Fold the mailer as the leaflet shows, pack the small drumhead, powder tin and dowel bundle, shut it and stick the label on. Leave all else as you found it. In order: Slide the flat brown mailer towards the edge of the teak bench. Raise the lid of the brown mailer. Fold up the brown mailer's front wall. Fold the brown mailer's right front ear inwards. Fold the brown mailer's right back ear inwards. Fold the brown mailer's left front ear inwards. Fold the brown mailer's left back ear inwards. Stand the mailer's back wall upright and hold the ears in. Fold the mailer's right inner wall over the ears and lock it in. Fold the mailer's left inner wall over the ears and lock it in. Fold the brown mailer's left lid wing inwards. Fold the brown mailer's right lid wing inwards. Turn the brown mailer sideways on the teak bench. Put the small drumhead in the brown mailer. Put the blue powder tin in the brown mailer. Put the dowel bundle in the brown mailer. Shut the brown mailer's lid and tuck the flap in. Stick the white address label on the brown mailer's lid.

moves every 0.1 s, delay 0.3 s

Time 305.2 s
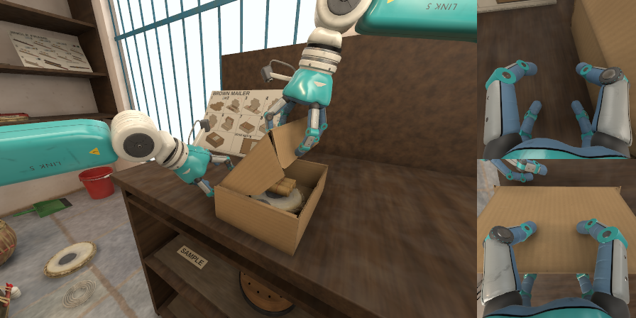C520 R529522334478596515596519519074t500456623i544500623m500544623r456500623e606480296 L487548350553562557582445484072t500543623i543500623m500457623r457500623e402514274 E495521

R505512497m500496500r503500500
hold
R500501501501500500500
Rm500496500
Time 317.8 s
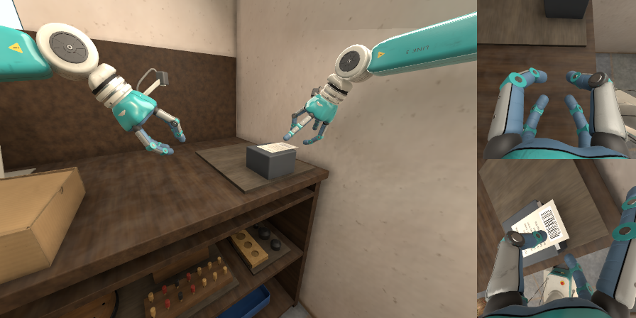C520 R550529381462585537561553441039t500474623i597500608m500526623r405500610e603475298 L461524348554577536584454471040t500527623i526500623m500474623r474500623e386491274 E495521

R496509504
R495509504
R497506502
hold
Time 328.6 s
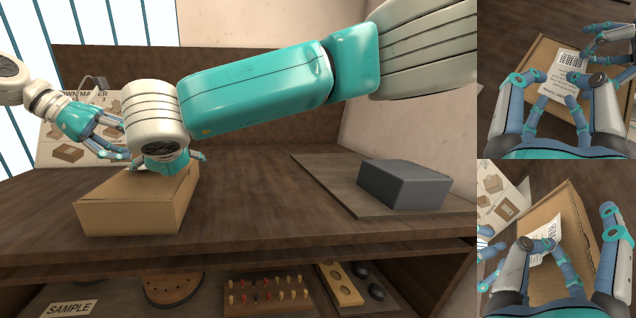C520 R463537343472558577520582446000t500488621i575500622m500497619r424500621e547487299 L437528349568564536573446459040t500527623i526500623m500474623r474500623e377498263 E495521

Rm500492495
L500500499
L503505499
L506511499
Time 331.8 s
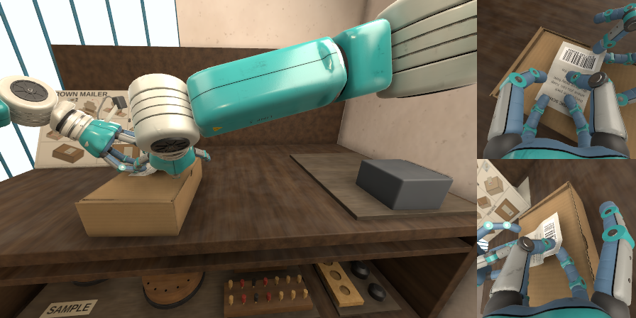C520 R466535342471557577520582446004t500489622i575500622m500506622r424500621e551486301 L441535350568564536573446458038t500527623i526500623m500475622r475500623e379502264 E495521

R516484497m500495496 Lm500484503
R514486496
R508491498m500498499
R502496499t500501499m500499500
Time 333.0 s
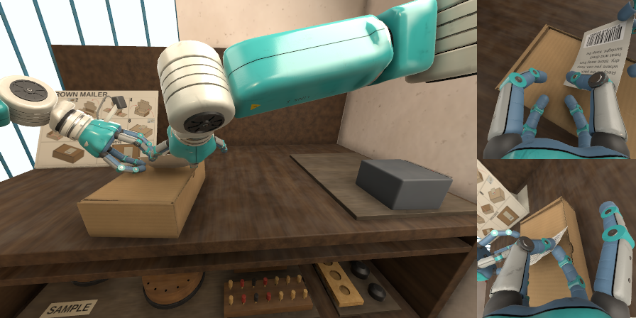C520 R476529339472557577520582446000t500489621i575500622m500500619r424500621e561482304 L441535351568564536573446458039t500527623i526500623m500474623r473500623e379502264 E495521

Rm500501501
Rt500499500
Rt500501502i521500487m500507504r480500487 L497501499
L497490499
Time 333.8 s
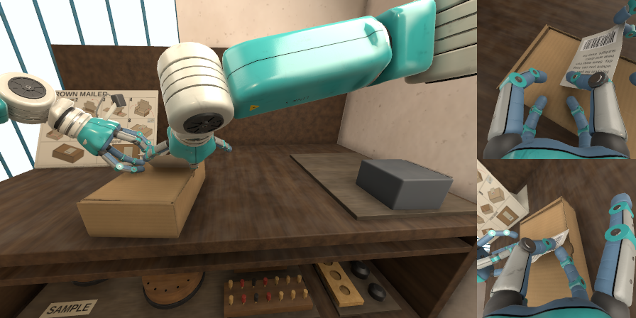C520 R476529340472558577520582446004t500490623i593500611m500508623r408500612e560482303 L440533350568565536573446459051t500527623i526500623m500463626r465500625e378500264 E495521

R482508502500504500500t500502498m500496498 Lm500514497
R489509500t500504497i498500501m500490495r502500502e483503495
R495510499i495500504m500492496r504500503e490500497
R499510498i495500504r505500504e495499499
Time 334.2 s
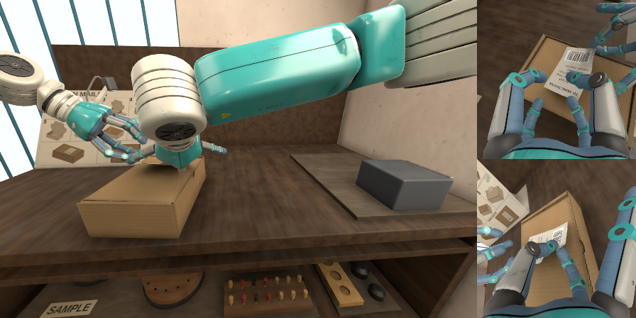C520 R468532341476558578517582445000t500495623i596500609m500509623r404500609e549485300 L439526349570564531570446453045t500527623i526500623m500468624r471500624e378497264 E495521

R501508498i495500504r505500504e498498500
R501503498i495500504m500494497r505500504
Ri494500504r506500504
Rt500504498i494500504r506500504
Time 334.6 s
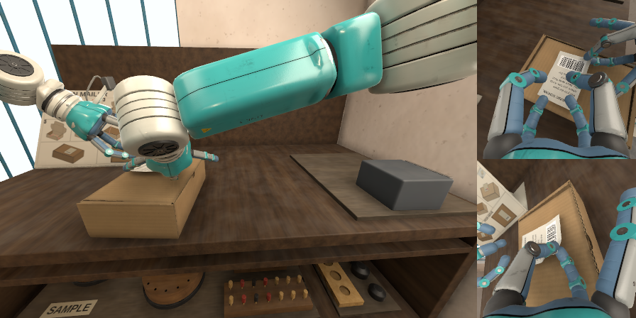C520 R466537341477558578517582445000t500496622i591500612m500506622r408500612e547484300 L439526349570564531570446454040t500527623i526500623m500473623r473500623e378497264 E495521

Ri495500503m500493496r506500504
Ri495500503r506500503
Rt500505497i495500503m500492496r506500503
R502498499i495500503r506500503
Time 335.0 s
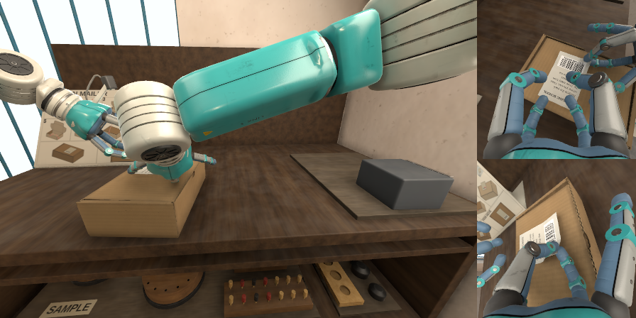C520 R466537341476558578517582445000t500496622i586500617m500506622r414500616e546484300 L439526349570564531570446453040t500527623i526500623m500473623r473500623e378497264 E495521

hold
Rm500491495r503500502
Rr502500501
Rt500506497r502500501
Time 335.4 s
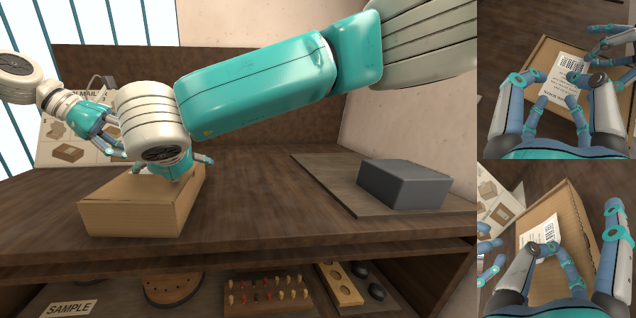C520 R466537341476558578517582445000t500496622i579500620m500506622r422500620e547484300 L439526349570564531570446453040t500527623i526500623m500473623r473500623e378497264 E495521

R500499498m500490494 L501499499
R502498497t500506496 L505502499
R504498496t500507496m500489494 L508506499
R505497495 L510509499
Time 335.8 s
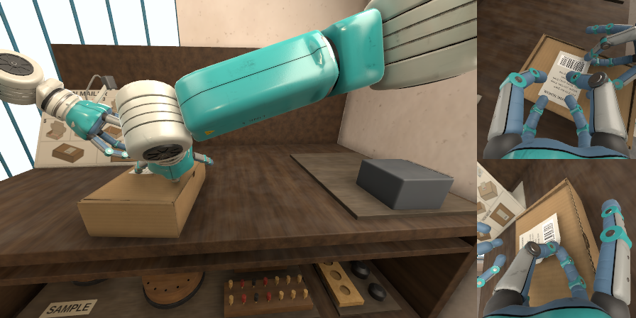C520 R466537341477558578517582445000t500496622i578500621m500506622r424500621e547484300 L439526349570564531570446454040t500527623i526500623m500473623r473500623e378497264 E495521

R504498495m500488493 L509508499
R503498496 L506504499
Rt500508495 L502501499
hold
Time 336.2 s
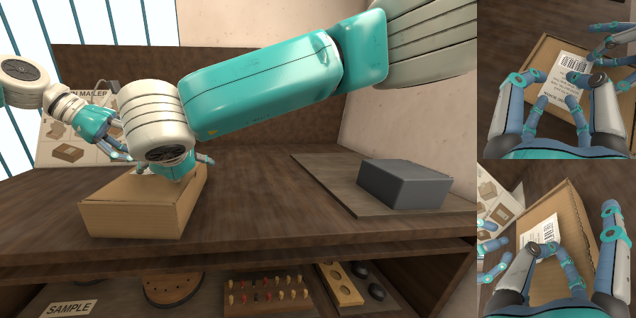C520 R467537340477558578517582445000t500496622i578500621m500506622r424500622e548483300 L441528349570564531570446453040t500527623i526500623m500473623r473500623e379499265 E495521

Rm500487492
L501499499
L506503499500501500500
Rt500509495m500486492 L510508499500502500500
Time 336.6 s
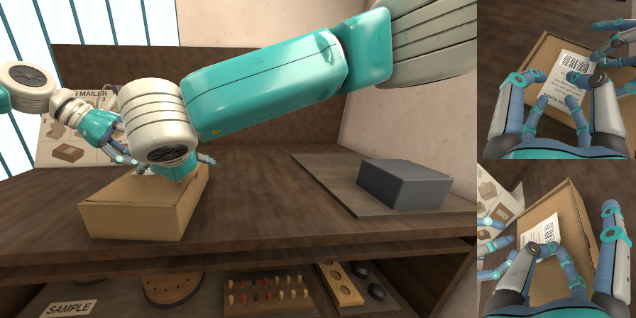C520 R468537339477558578517582445000t500496622i578500621m500506622r424500622e549483300 L443530349570564531570446453040t500527623i526500623m500473623r473500623e380500265 E495521

Rm500486491 L508510499
Rt500509494 L504510498
L501510499
L500509499
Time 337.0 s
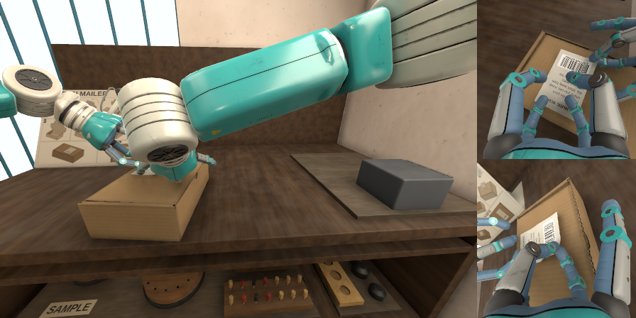C520 R468537339477558578517582445000t500496622i578500621m500505622r424500622e549483300 L445532349570564530570446453040t500527623i526500623m500473623r473500623e381501266 E495521

L500508499
R500499500 Lr497500501
Lm500495502
Lr495500502
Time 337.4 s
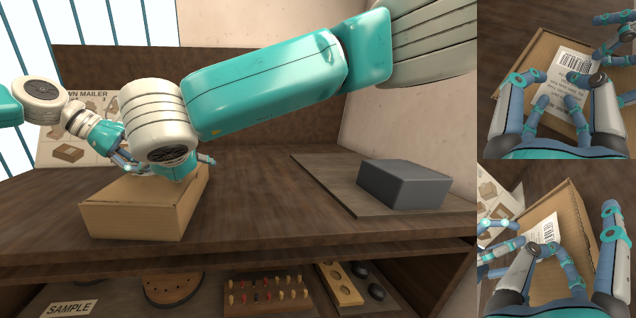C520 R468537339476558578517582445000t500496622i578500621m500505622r424500622e549483301 L446536350571564531569446452037t500527623i526500623m500477622r476500622e382503266 E495521

Rt500507496m500489493 Lm500494503r494500502
R500498500t500502499m500496498 Lm500493503
R500497500t500499500m500501500 Lm500492503r493500502
R500496500t500498500m500502500 Lm500491503r492500502
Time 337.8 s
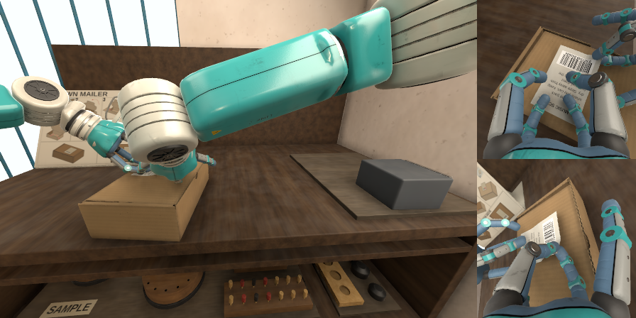C520 R468537339477558578517582445000t500496622i578500621m500505622r424500622e549483301 L446536350571564530569446452036t500527623i526500623m500477622r477500622e382503266 E495521

R500495500t500497500m500503500 Lm500490503
R500495500t500496500m500504500 Lr491500503
R500495500t500487501i509500495m500513500r490500495 Lm500489503
R500495500t500482501i511500493m500521499r486500492 Lm500488503r490500503
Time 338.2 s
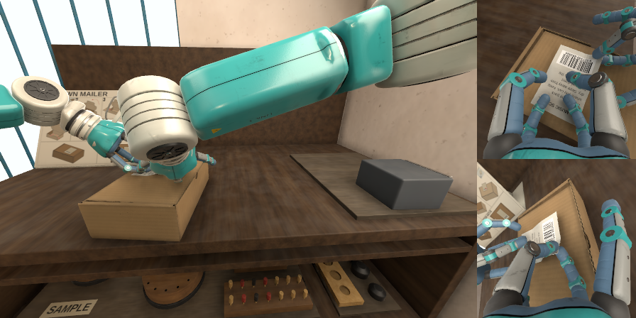C520 R468536339476558578517582445000t500495622i578500621m500507623r424500622e549483301 L446536350571564531569446452036t500527623i526500623m500477622r477500622e382503266 E495521

R501495500t500485501i509500494m500521498r484500490 Lm500487504r489500503
R501496498500500500500t500491500i509500493m500517497r489500492
R500496497i510500492m500512498r493500494 Lm500486504r488500503
R501497498r496500496 Lm500485503
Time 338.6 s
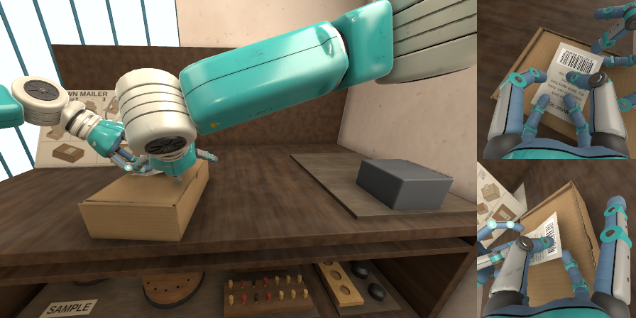C520 R468534340477557579516582445029t500479623i586500616m500522623r414500617e549482301 L446536349571564530569446452036t500527623i526500623m500477622r477500622e382503266 E495521

Ri503500497m500506500 Lr488500503
Ri502500498r498500499 Lm500484503r487500503
Rm500502501 Lm500483503
R500500498m500501501 Lr486500503
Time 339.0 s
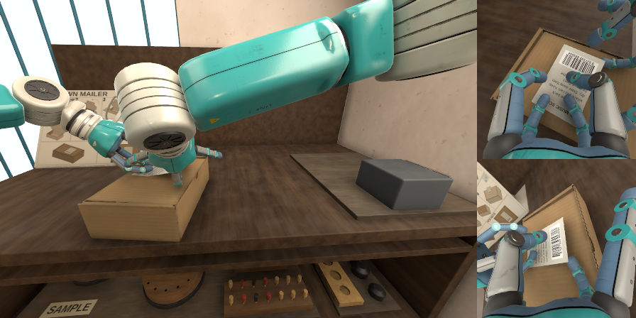C520 R468533340477557579516582445045t500474623i595500610m500532621r406500610e549481301 L446535349571564530569446452036t500527623i526500623m500477623r476500623e382503266 E495521

Rm500500502 Lm500482503
Rm500499501
Rm500498501 Lm500481502r485500502
Rm500498501
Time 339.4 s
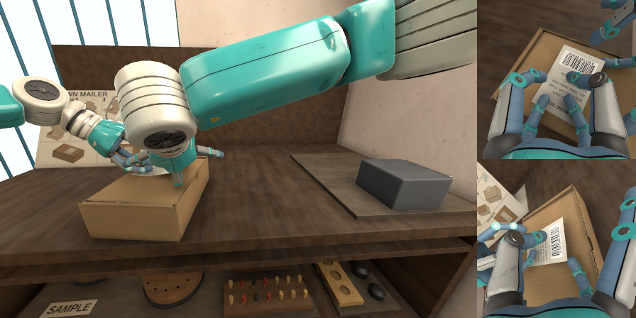C520 R468533339477557579516582445045t500474623i596500609m500532622r404500608e549481301 L446535350571564530569446452037t500527623i526500623m500476623r475500623e382503266 E495521

Rm500497501 Lm500481503
Rm500496500 Lm500481503r485500503
R500496499 Lm500480503r485500503
R502494498
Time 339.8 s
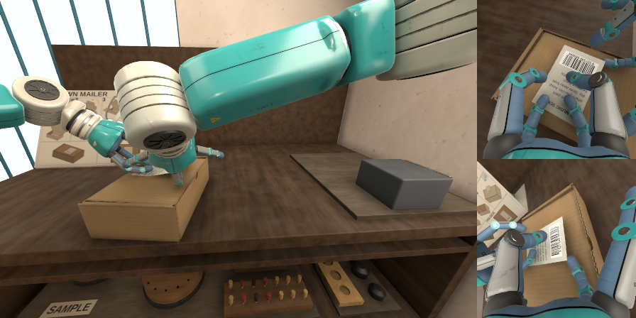C520 R468533339477558578516582445043t500474623i596500609m500530623r404500609e549481301 L446535350571564531569446452038t500527623i526500623m500475622r475500622e382503266 E495521

R506494495 Lm500480503r485500503
R511494492 Lm500480503r485500503
R515488489 Lr484500503
R520483489499499500500 Lm500479503
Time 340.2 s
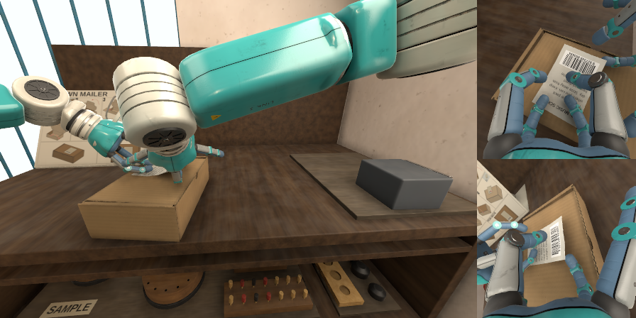C520 R469532338477557578516582445040t500474623i596500609m500527623r404500609e550480302 L446535350571563531569446452039t500527623i526500623m500475622r474500623e382503266 E495521

R530480492496493498500
R541480496494486496500e557473506
R550480500492481495500 Lr484500503
R554481502490478494500 Lm500479504
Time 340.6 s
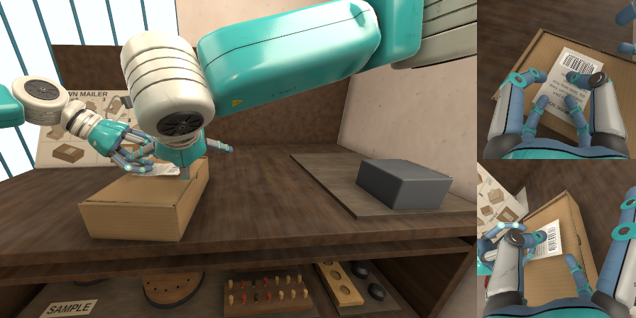C520 R476527334475558577518581444040t500474623i596500609m500527623r404500609e561476304 L446535350571563531569446452039t500527623i526500623m500474622r474500623e382503266 E495521

R555481502489477493500 Lr485500503
R547483502491480495500e558469479
R526489502495489498500 Lm500480503
hold
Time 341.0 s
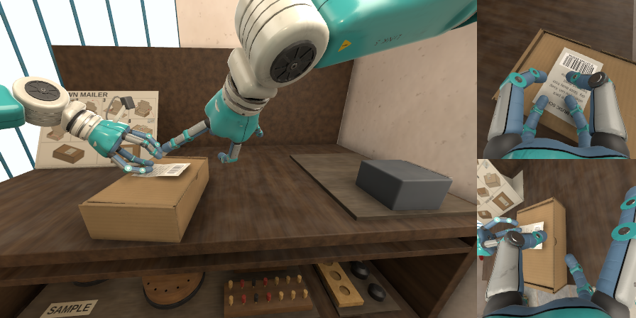C520 R495520333462568563537573443040t500474623i596500609m500527623r404500609e584466303 L446535350571563531569446452040t500527623i526500623m500473623r473500623e382503266 E495521

Lm500481503
R500500501500500499500 Lr487500503
R500499501
Lr487500502
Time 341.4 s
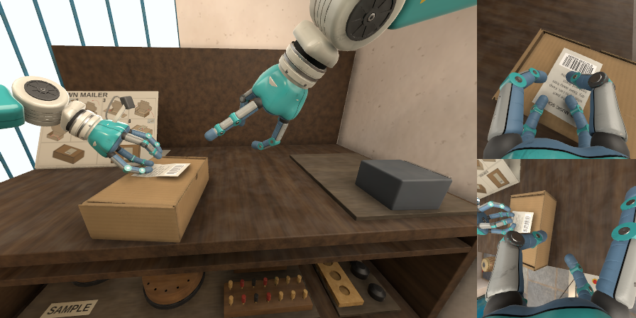C520 R507515333454574549550567445040t500474623i596500609m500527623r404500609e600458298 L446535350571563531569446452040t500527623i526500623m500473623r472500624e382503266 E495521

L498506499t500505500i506500500m500475501r481500501
L498495499t500510500i510500500m500469500r475500500
L499487499498502504500m500469499r475500499
L500491498497507515500m500474498r481500498
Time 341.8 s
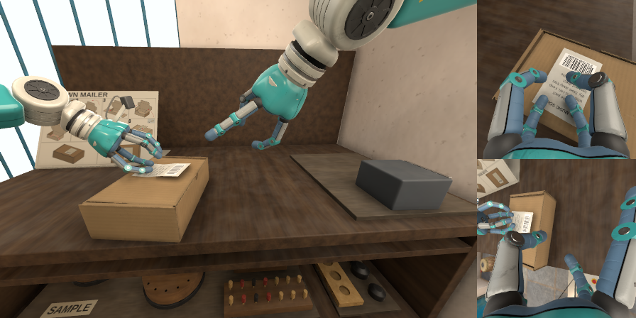C520 R507515333455574549551567446040t500474623i596500609m500527623r404500609e600457298 L446535350571563531569446452040t500527623i526500623m500473624r472500624e382503266 E495521

L502497498496513525500m500485497r498500499
L503500498496515529500m500497499r511500500
L504501498496515529500m500511500r514500500
L503501498496515529500m500518501r511500500
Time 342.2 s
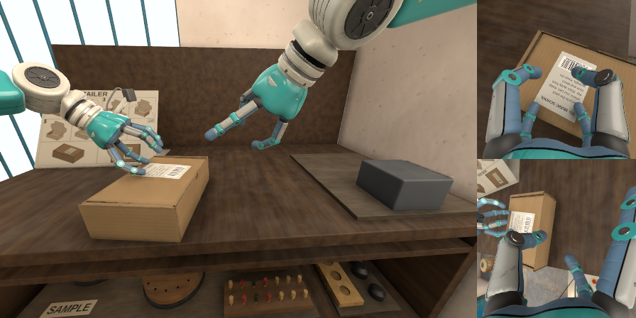C520 R507515333455575549551567445040t500474623i596500609m500527623r404500609e600457297 L446532349566571526572452450074t500536623i535500623m500449624r449500624e383498269 E495521

L504501498496515529500m500517500r506500500
L504501498496515530500
L503503498497513526500
L502506498498508515500
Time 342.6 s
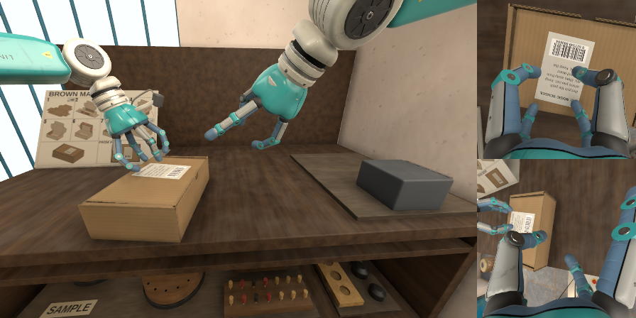C520 R507515333455575549551567445040t500474623i596500609m500527623r404500609e600457297 L447534348529596507573483434068t500537623i536500623m500455623r461500623e397484283 E495521

L501510498
L500512499
L500511499
L500507499r501500500
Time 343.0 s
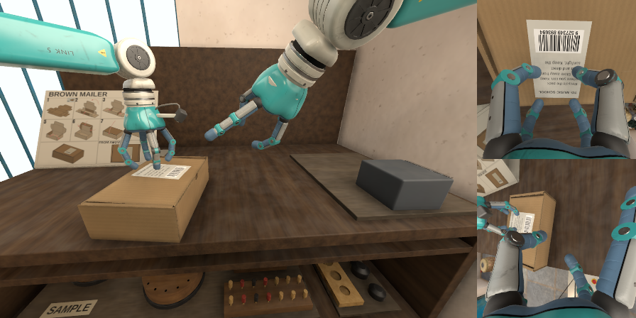C520 R507515333455575549551567445040t500474623i596500609m500527623r404500609e600457297 L447537347499600500564500423060t500537623i536500623m500463623r463500623e407481287 E495521

L500504499
L500496499m500501501
L503489499
L511487498
